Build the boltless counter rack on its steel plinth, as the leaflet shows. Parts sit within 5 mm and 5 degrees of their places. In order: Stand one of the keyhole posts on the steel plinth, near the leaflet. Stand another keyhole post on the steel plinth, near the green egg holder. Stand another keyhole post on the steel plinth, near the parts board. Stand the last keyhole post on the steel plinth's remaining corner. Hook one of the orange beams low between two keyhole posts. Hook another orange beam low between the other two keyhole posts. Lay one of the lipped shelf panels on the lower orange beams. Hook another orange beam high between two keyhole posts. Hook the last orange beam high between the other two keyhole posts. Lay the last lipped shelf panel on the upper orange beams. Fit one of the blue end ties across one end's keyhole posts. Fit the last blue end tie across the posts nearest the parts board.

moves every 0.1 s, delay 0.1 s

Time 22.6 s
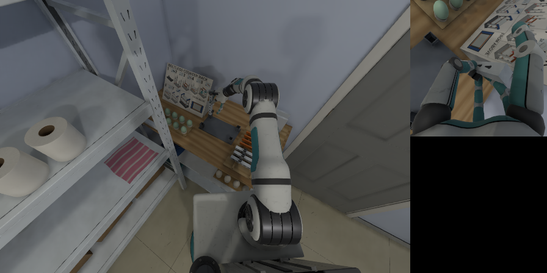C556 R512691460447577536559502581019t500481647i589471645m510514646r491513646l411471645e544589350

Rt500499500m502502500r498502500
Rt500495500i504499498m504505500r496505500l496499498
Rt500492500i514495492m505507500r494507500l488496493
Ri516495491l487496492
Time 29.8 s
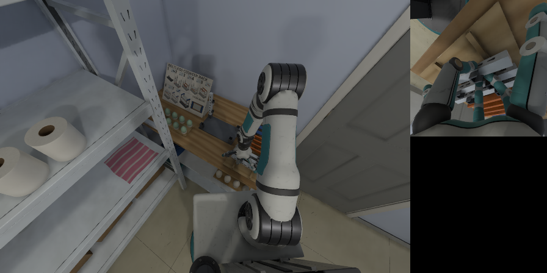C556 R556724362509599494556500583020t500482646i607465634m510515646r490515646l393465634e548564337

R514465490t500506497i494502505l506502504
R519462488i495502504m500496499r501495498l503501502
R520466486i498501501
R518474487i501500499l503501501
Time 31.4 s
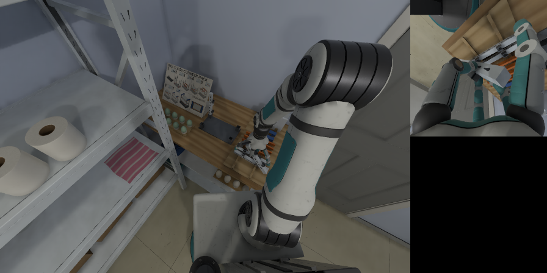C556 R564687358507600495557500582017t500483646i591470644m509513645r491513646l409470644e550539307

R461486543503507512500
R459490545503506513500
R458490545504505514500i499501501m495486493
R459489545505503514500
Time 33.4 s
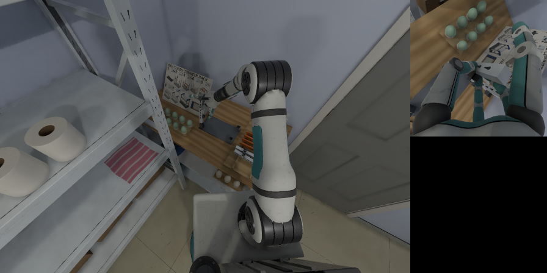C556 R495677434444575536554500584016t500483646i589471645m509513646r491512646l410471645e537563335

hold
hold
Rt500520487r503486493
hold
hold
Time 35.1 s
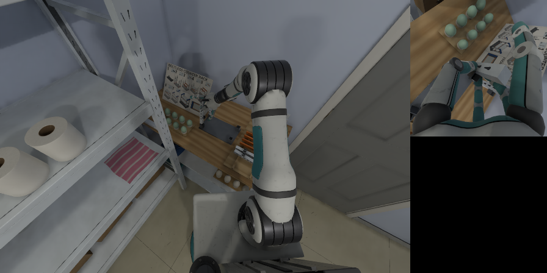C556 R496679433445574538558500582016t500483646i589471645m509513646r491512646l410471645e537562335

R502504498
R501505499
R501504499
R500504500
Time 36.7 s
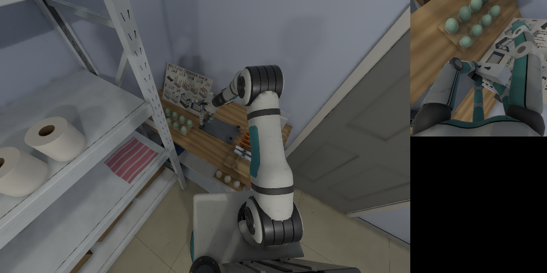C556 R495688435448577537559501581017t500483646i589471645m509513646r490512646l410471645e536568339

R501504499
R501504499
hold
hold
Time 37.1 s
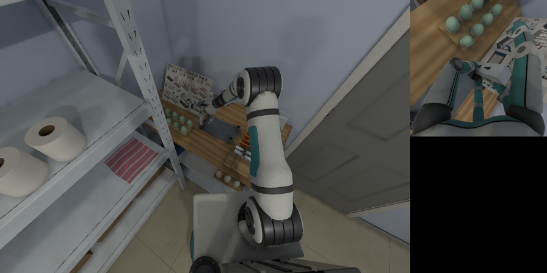C556 R495690435448577537559501581017t500483646i589471645m510513646r490512646l410471645e536569340

hold
R501499499t500511494m499493497r501493497
Rt500500499m500499500r500499500
Rt500499500m501500500r499500500
Rm501501500r499501500
Rt500501500
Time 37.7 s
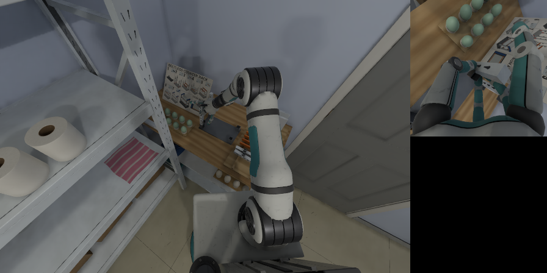C556 R495690435448577537559501581019t500480647i589471645m510513646r490513646l410471645e536569340

Rt500500499m501501500r499501500
Rt500496499i502499499m503504500r496504500l498500499
Rt500491499i512496493m506508500r493509500l488496493
Rt500493500i516495490m505507500r495507500l484495490
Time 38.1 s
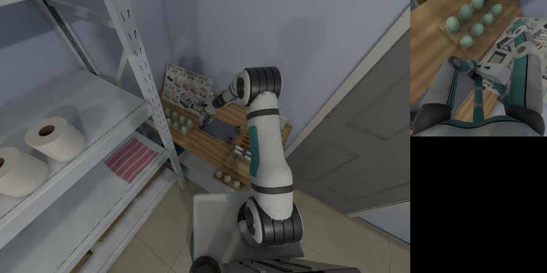C556 R495690435448577537559501581023t500479646i590471645m511515646r489515646l410471645e536569340

Ri517494488l485495490
Ri512496491l488496491
Ri508497493l491497493
R504495497i505498496
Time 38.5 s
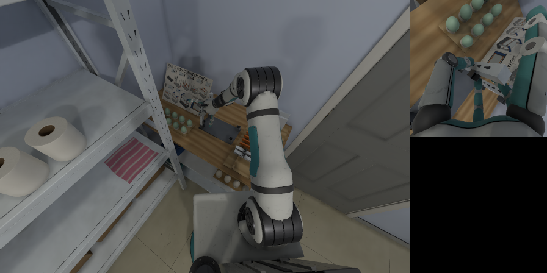C556 R495690435448577537559501581038t500473646i606466635m516522646r484521646l395466636e536569340

R509487493t500501500
R513482491l499500499
R514481490
R510486492
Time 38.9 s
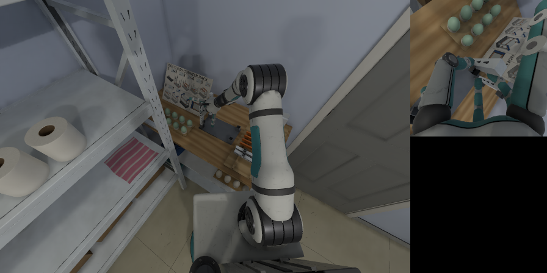C556 R498686433448577537559501581038t500473646i613463629m516522646r484522646l388464630e537565337

R505492496l498499498
hold
Rl498499498
hold
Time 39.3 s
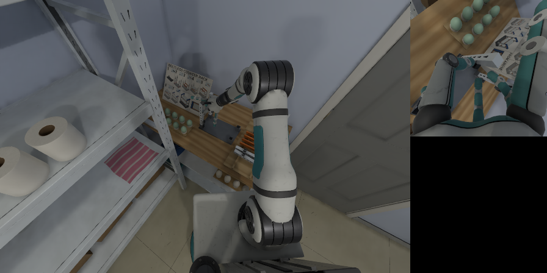C556 R500683431448577537559501581038t500473646i612463630m516522646r484522646l388464630e538562335

R505501496502496497500t500503500m499498500r502498500
R511504491506490490500t500505500m498497500r503497500
R519506485509483483500t500504500
R524507481512477478500t500501500m499499500r501500500
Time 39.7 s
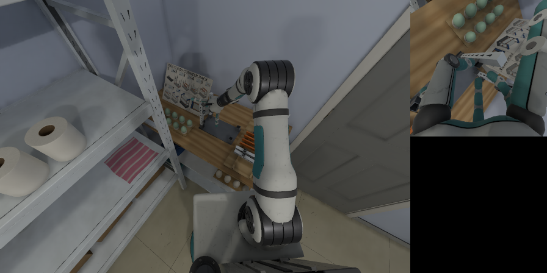C556 R502684429451579536553494585034t500476646i612463630m515521646r485520646l387463629e539562335

R528508479513472476500t500504498m498497499r502497499l501500501
R528508478512470476500t500501500m500500501r500499500l501500500
R528507477510468477500t500501500m499500500r500499500
R527507477508467478500t500505498i498501501m497496498r503496498l501501501
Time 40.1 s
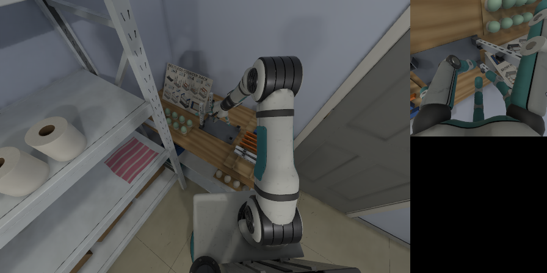C556 R514688421465587535511467594028t500480645i612463630m514518646r487518646l388463630e540557331

R527508476507466480500t500499500i500500499m499499500r500500501l497499498
R527508476505465481500t500498501i501500499l498499498
R527509475504464482500l497499497
R527511474502464483500
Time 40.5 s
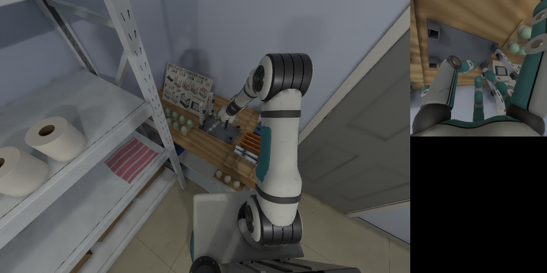C556 R525691411476592530454462580027t500480646i612464630m512518646r487517646l389464631e542554328

R528512473501463483500
R527512473500463484500l499500499
R526512473499463485500
R526513472497462486500
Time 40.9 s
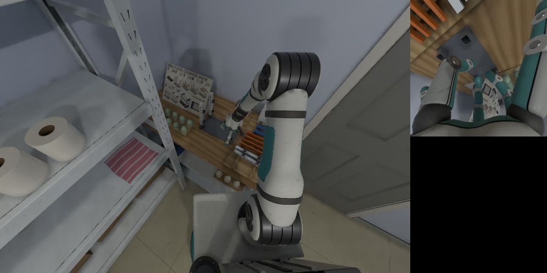C556 R537697400485597521411477541028t500478647i613463629m513518646r487518647l388463630e545553327

R525512471496462487500
R524511471495462489500
R523509471494462490500
R522509470493461491500
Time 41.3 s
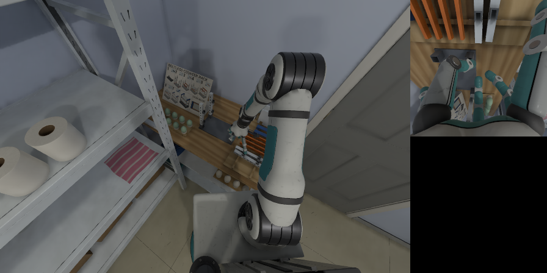C556 R548702388495599510401496486028t500478647i613463629m513518646r487518647l387463629e547553327

R522510471492462492500
R523513472491463493500
R520518477492468495500
R514523484494478497500
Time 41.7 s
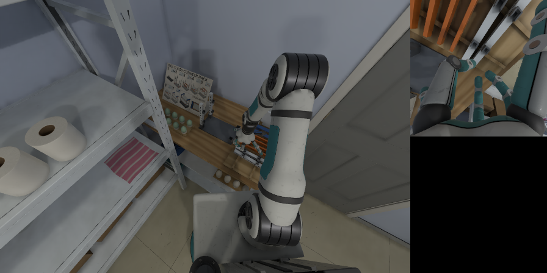C556 R557707376504600498425502434028t500478647i613463629m513518646r487518647l387463629e550555329

R507519491497488498500
R503509496
hold
hold
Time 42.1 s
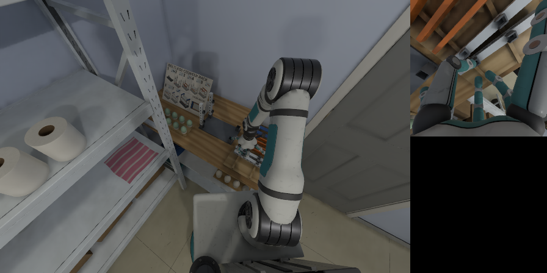C556 R561715371508599494441500419028t500478647i613463629m513518646r487518647l387463629e551559333

hold
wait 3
R500500500
hold
hold
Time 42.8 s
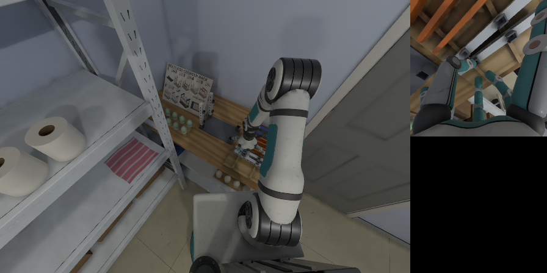C556 R561715371508600494441500420028t500478647i613463629m513518646r487518647l387463629e551560333

hold
R489499504
R478499509499499500500
R476503510
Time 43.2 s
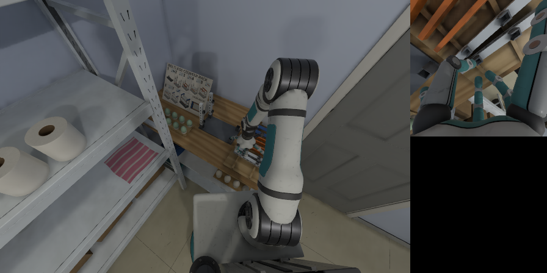C556 R558715373508600494441500419028t500478647i613463629m513518646r487518647l387463629e550560333

R481508508500500500500
R490506503
hold
R501499499
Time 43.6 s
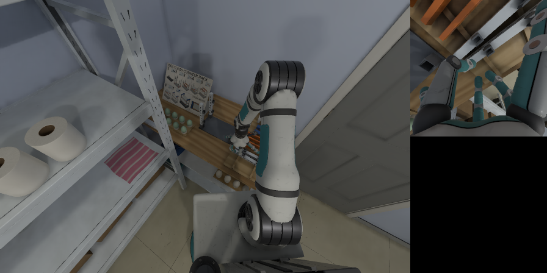C556 R551717376508599493441499419028t500478647i613463629m513518646r487518647l387463629e545563336

hold
hold
R501509499
R501519499501500500500
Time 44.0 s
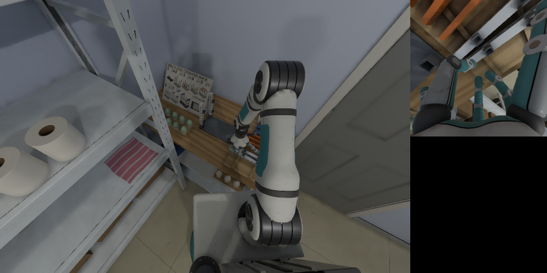C556 R551717376508599493441500419028t500478647i613463629m513518646r487518647l387463629e545563336

R501521499
R501517500
R502511501
R503507502
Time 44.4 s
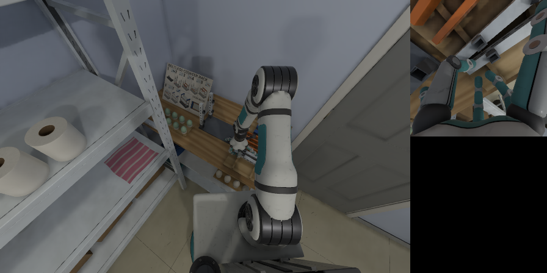C556 R551726376508599494441500419028t500478647i613463629m513518646r487518647l387463629e545569340

R504506502
R503507502
R502506502
R502506501t500499500
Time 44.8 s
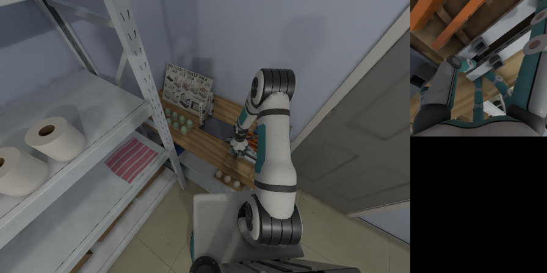C556 R552729378508599494441500419028t500479646i613463629m513518646r487518647l387463629e546572342

hold
hold
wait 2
Rt500503500m498497500r503497499
R500500499t500505500m498496500r504495499
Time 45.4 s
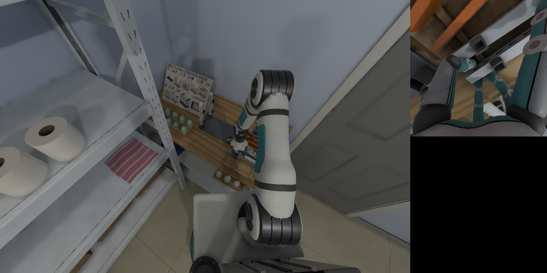C556 R553730378508599494441500419029t500478646i613463629m513518646r487518647l387463629e546573343

Rm497496500
Rt500505500m497496500r503496500
Rt500499500m498498500r499500500
Rt500503498i499500501m499498498r501497498l501500501
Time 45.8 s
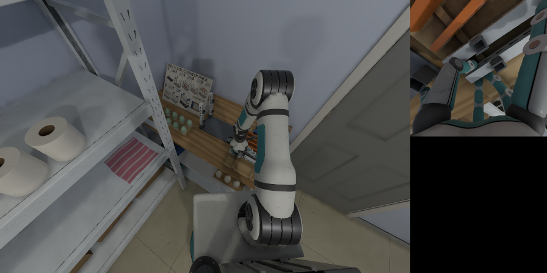C556 R553730378508599494441500419021t500481647i613463629m510515647r490515647l387463629e546573343

Rt500507496i495502505m498495497r503495497l505502505
Rt500509496i494502505m498495497r504494497l506502505
R502493499i494502505l506502505
R503483498i494502505l506502505
R505475496500500499500i494502505m497494497l506502505
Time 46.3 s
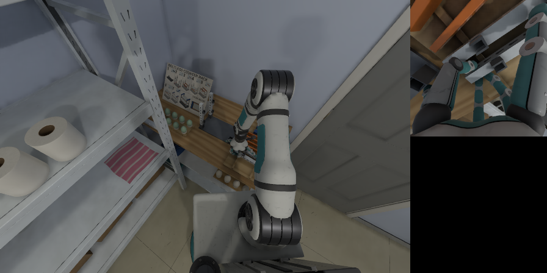C556 R553729377508599494441500419019t500482646i607465634m510514646r491514646l393465634e546573342

R506473495i494502505m498494497l506502505
R507472494499500499500i494502504r501494497l506502504
R508471494499500499500t500508496i497501502
R512468491498500498500
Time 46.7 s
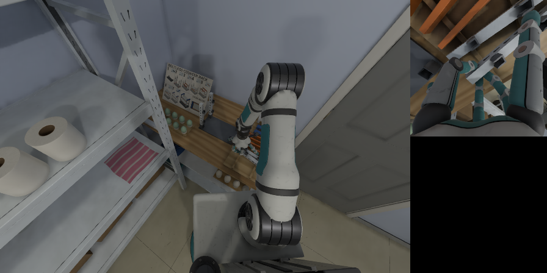C556 R555718376509599494441501419018t500482647i601467640m509514646r492514646l399467639e547564337

R516464489498500497500i497501502m499495498r500495498l504501502
R519463486497500497500l505501503
R521464484497500496500
R524467482497500496500m500494497r499495498l504501502
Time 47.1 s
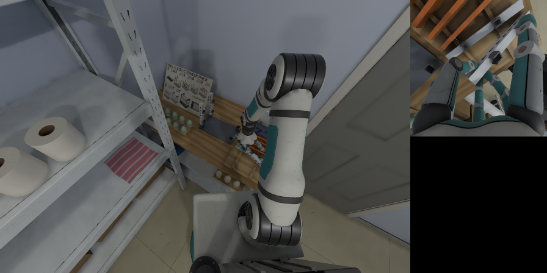C556 R561704372513599491441501419018t500482647i597469642m509514646r492513646l404469642e549553327

R526469480496500495500
R529472479495500494500
R530476478495500493500l502501501
R529481478495500493500
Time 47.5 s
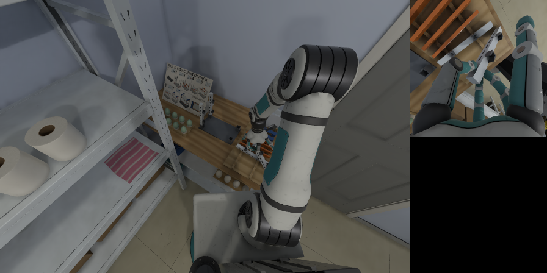C556 R572691364520597487441501419018t500482647i596469642m510514646r491513645l408470644e551545317

R526486481496500494500
R518491487497500496500
R508495494498500498500
hold
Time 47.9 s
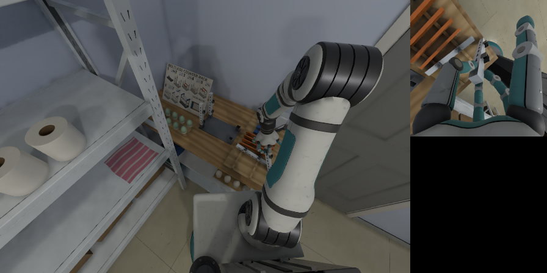C556 R583685356527594481441500419018t500482647i596469642m510514646r491513645l409471645e553542311

hold
R500500499
Rm498500500r504494497l501500500
hold
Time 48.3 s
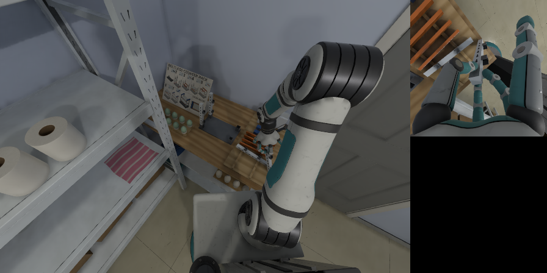C556 R583684356528594480441500419017t500484646i596469642m511510644r488513646l409471645e553542311

R501500498m498502500r505494497
hold
hold
hold
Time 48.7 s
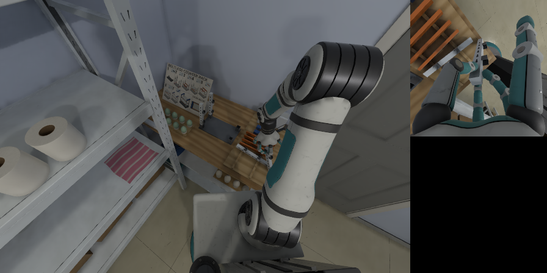C556 R583684356528594480441500419017t500484646i596469642m510511645r488514646l411471645e553542311

R500487499t500509494i501500499m495498498r508491494
R500475499t500511494m494497498r509489493
R500467499i499500500
R501466499501502500500t500509495i497501501
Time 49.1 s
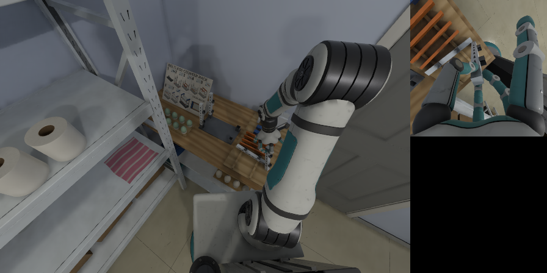C556 R583680356528594481441500419016t500485645i596469642m509512645r489514646l411471645e552539307

R502468503505512501500i496501502m495496497
R503472506509524502500i496501502m495497497r509488492
R505478510512531503500i496501502
R506484512513534503500
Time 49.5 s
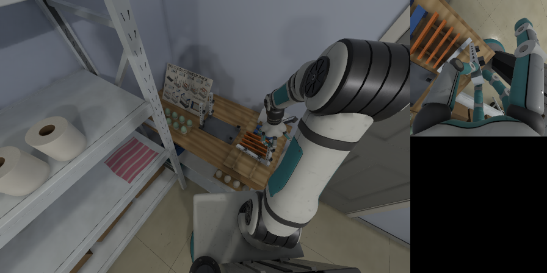C556 R584666357523596483428505431016t500485645i593470644m508512645r489514647l411471645e551535298

R506489513513536503500
R506491515513536503500
R507493516512536504500t499509495m494498498
R506493516510536504500
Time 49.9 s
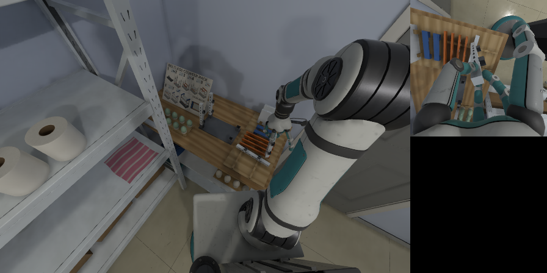C556 R586661364512599493403510478015t500485645i590471645m508511645r489514646l411471645e553534294

R504495518509536504500
R501497520508536504500
R496500523505537504500t499509495i499500500r511488491
R490502527503538504500
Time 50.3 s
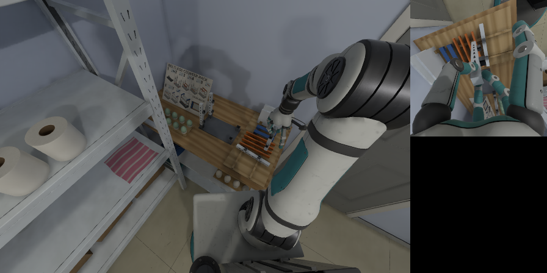C556 R587660372505600502405504532015t500485645i590471645m508512645r489514647l411471645e555535296

R482506533500538503500
R477507539498537503500
R476504545498538502500
R478500549499538501500t499508495m495499497r511487490
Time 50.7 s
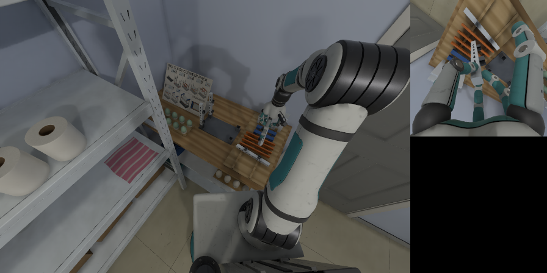C556 R580662387501600501437500578015t500485645i589471645m508512645r489514646l411471645e555539307

R479497549500538500500
R480495548500538500500
R480494545501538500500
R480495541501538500500t499508496m495499499
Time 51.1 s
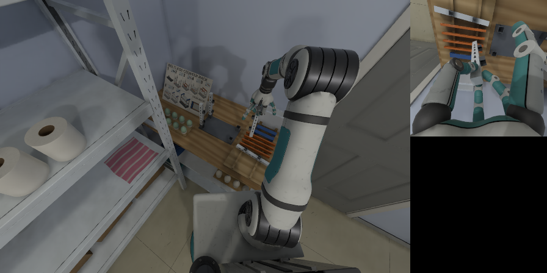C556 R571662408501600499488501599015t500485645i589471645m508512644r490514646l411471645e554549321

R480499537501538500500t499508496r511487490
R481505533501535500500t499508496
R486513523501526500500t499509495r512487490
R492518512501515501500t499509495
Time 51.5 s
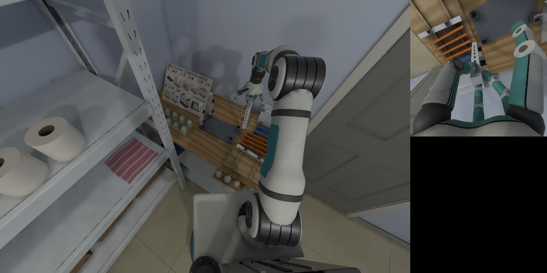C556 R562662424500600499542501591015t500485645i589471645m508512645r490514646l411471645e551559332

R497513504501507501500t499509495
R500504500501502500500t499509495r511486490
Rt499509495
Rt499509495
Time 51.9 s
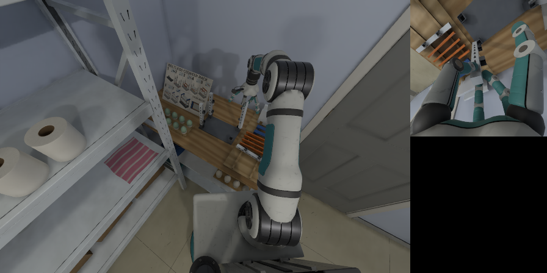C556 R560667428500600499555501584015t500485645i589471645m508512645r491514646l411471645e550563335

Rt499509495m495500498
Rt499509495
Rt499509495
Rt499509495r511485489
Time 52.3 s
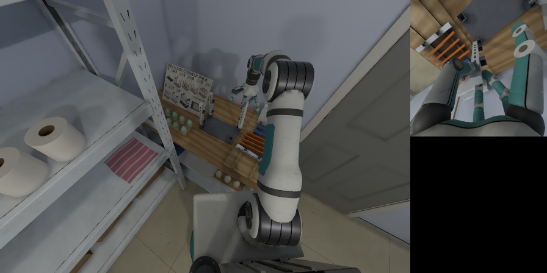C556 R560667428500600500554500584015t500485645i589471645m508512645r491514646l411471645e550563335

Rt499509495m496500499
Rt499509495
R500498499t499509495
R500497499t499509495
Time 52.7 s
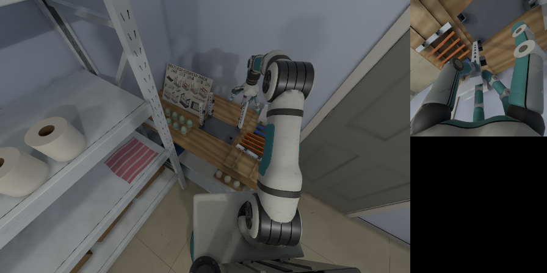C556 R560667428500600500554500584015t500485645i589471645m508512645r491514646l411471645e550563335

Rt499509495r510485489
Rt499509495
Rt499509495
Rt499509495r510486490
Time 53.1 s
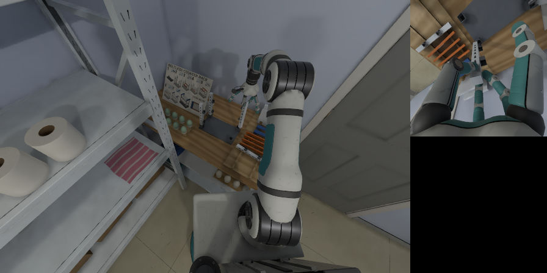C556 R560667428500600500554500584015t500485645i589471645m508512645r491514646l411471645e550563335

R500499499500497500500t499509495
R499500501500493501500t499509495r510485490
R498500503500489501500t499509495
R498500503500488501500t498509495
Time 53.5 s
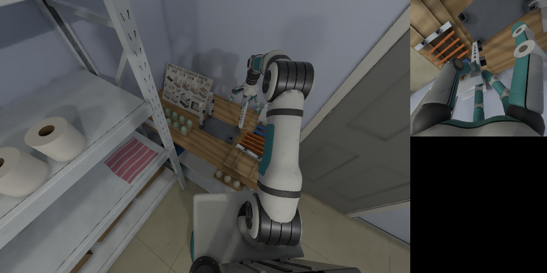C556 R559667428500600500552500586015t500485645i589471645m508512645r491514646l411471645e550563335

R498500503500488500500t498509495
R498500503500488500500t499509495
R498499503500488501500t499509495r510485489
R498500502500488501500t499509495
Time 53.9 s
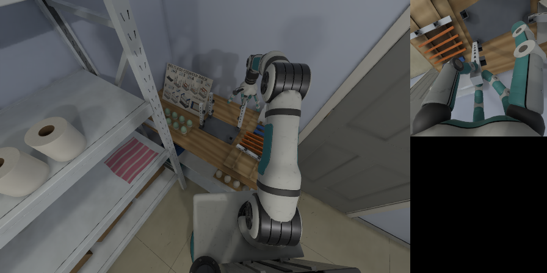C556 R558668430499600499536501593015t500485645i589471645m508512645r491514646l411471645e550565337

R499500501500491500500t499509495
R500499500500496500500t499509495m497500499
Rt499509495
Rt499509495r509485490
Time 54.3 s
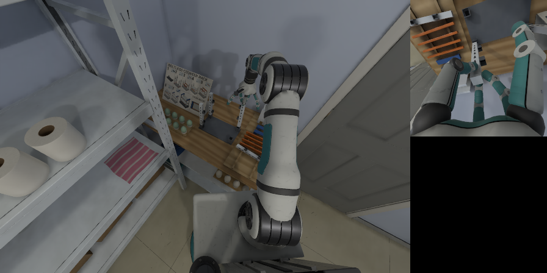C556 R557668431498600499521501598015t500485645i589471645m508512645r491514646l411471645e550566338

Rt499509495
Rt499509495
Rt499509495
Rt499509495
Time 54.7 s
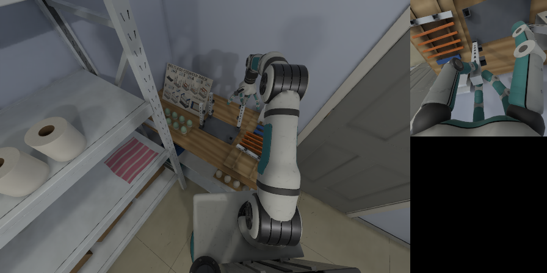C556 R557668431498600499522502598016t500485645i589471645m508512645r491514646l411471645e550566338

Rt499509495
R500499499t499509495
R500500499t499509495
R500502499t499509495r509485489
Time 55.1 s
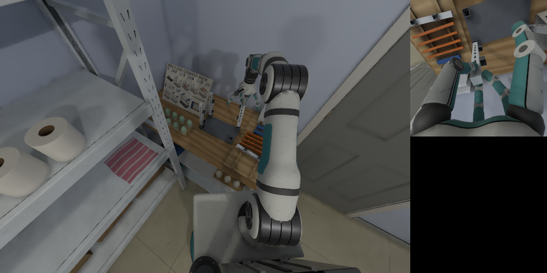C556 R557668431498600499522501598016t500485645i589471645m508512645r491514646l411471645e550566338

R500504499t499509495m497501499
R500505498t499509495
R500505498t499509495r509485490
R501504498t499509495
